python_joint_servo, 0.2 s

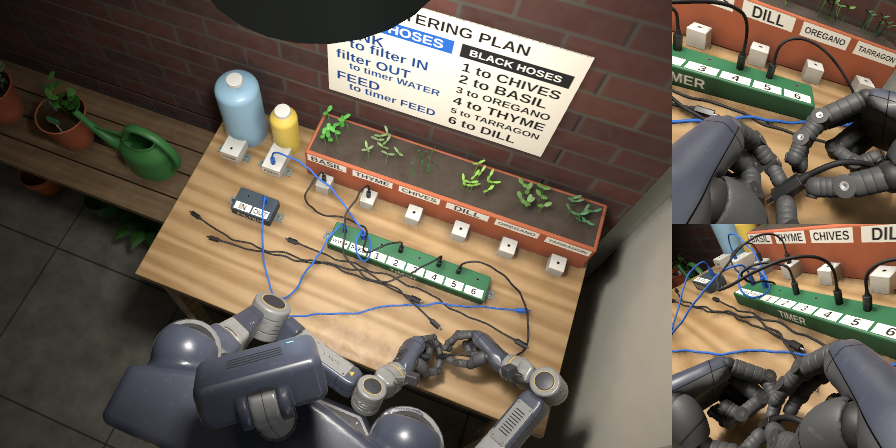R joints 91 34 -65 92 93 -102 -14, 350 -259 929, -38 70 -61, 89 46 -2, 12, tips 16 37 122, 23 64 125, 6 63 124, -10 40 63, -21 39 57. L joints -18 39 -84 91 -23 -80 147, 344 -247 901, 27 -77 -58, -94 -33 0, 1, tips 18 -35 106, 19 -57 107, 7 -45 63, -11 -43 56, -22 -42 51. Torso joints 588. Base. Camera -50 -156 2372, 39 17 -91, 37 -93 -2
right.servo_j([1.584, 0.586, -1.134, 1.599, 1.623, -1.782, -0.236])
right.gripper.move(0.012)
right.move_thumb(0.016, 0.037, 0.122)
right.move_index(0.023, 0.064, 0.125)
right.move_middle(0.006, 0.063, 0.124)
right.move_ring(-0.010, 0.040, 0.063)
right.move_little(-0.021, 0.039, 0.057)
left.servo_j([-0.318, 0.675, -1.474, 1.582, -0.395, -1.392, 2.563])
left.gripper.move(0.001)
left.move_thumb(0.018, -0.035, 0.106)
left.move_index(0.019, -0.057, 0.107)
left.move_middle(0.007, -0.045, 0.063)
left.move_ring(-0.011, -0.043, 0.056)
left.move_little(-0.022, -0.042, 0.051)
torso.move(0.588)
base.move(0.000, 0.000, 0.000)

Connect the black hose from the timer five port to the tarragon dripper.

right.servo_j([1.587, 0.581, -1.138, 1.603, 1.614, -1.780, -0.241])
right.gripper.move(0.021)
right.move_thumb(0.015, 0.029, 0.124)
right.move_index(0.023, 0.065, 0.125)
right.move_middle(0.006, 0.065, 0.125)
right.move_ring(-0.010, 0.040, 0.065)
right.move_little(-0.021, 0.039, 0.059)
left.gripper.move(0.000)
left.move_thumb(0.018, -0.041, 0.103)
left.move_index(0.020, -0.051, 0.104)
left.move_middle(0.007, -0.044, 0.063)
